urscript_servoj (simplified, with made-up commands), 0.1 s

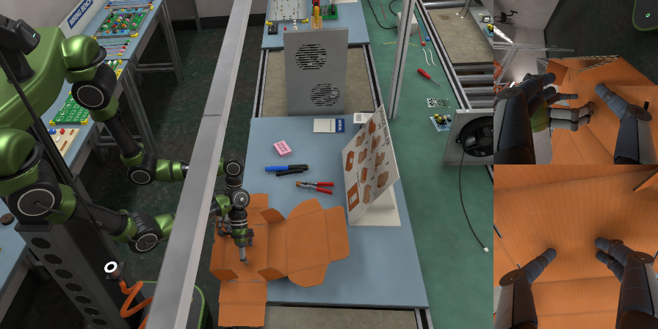R joints -37 24 60 -34 -105 -56, 517 27 20, 7 1 -100, -2 100 1, 58, tips 0 -38 145, 12 36 146, -12 38 147. L joints 7 2 90 22 -98 -105, 440 103 73, -16 -87 -46, 9 45 -89, 59, tips 0 38 145, 12 -38 147, -12 -38 146. Torso joints 713. Base. Camera 751 -872 1342, -15 71 -69, 99 10 -11
right: servoj([-0.6448, 0.4266, 1.0460, -0.5993, -1.8263, -0.9733])
right: rq_move(137)
right: set_thumb([0.000, -0.038, 0.145])
right: set_index([0.012, 0.036, 0.146])
right: set_middle([-0.012, 0.038, 0.147])
left: servoj([0.1160, 0.0309, 1.5684, 0.3808, -1.7095, -1.8396])
left: rq_move(136)
left: set_thumb([0.000, 0.038, 0.145])
left: set_index([0.012, -0.038, 0.147])
left: set_middle([-0.012, -0.038, 0.146])
set_torso([0.713])
set_base([0.000, 0.000, 0.0000])

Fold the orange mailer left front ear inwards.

right: servoj([-0.6421, 0.4253, 1.0199, -0.5825, -1.7938, -0.9555])
right: rq_move(132)
right: set_thumb([0.000, -0.036, 0.146])
right: set_index([0.012, 0.048, 0.148])
left: servoj([0.0843, 0.0190, 1.5514, 0.3690, -1.6927, -1.8691])
left: rq_move(134)
left: set_thumb([0.000, 0.039, 0.145])
left: set_middle([-0.012, -0.038, 0.147])
set_torso([0.712])
set_base([0.000, 0.000, 0.0001])
